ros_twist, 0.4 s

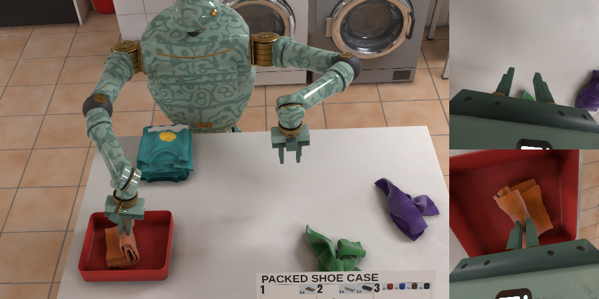R 707 -217 82, 12 -19 -97, -2 -98 19, 9. L 518 291 162, 0 0 -100, -4 100 0, 39. Base. Camera 1760 192 1455, -71 -6 -71, 0 100 -8

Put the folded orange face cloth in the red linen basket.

right_twist: {linear: {x: -0.001, y: 0.058, z: -0.059}, angular: {x: -0.01, y: 0.01, z: 0.00}}
right_gripper: {position: 0.004}
left_twist: {linear: {x: 0.000, y: 0.000, z: 0.000}, angular: {x: 0.00, y: 0.00, z: 0.00}}
left_gripper: {position: 0.039}
cmd_vel: {linear: {x: 0.000, y: 0.000}, angular: {z: 0.000}}
